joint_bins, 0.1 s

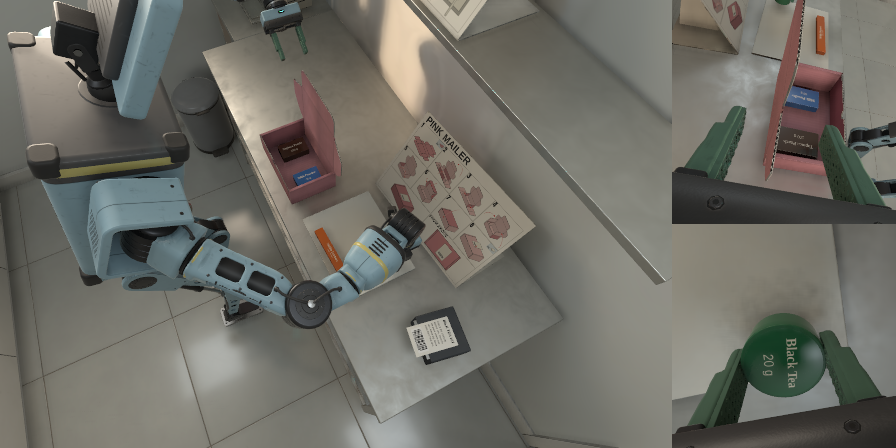R joints 78 49 -63 72 -110 85 -69, 553 -408 52, -1 0 -100, 100 -2 -1, 57. L joints 112 56 -90 87 -39 67 -70, 531 209 303, -3 -81 -58, -100 2 2, 60. Torso joints 452. Base. Camera 235 -677 1071, 19 39 -90, 90 -44 0

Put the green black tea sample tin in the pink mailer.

127 134 129 147 130 133 140 109 128 128 128 128 128 128 128 140 128 128 128 128
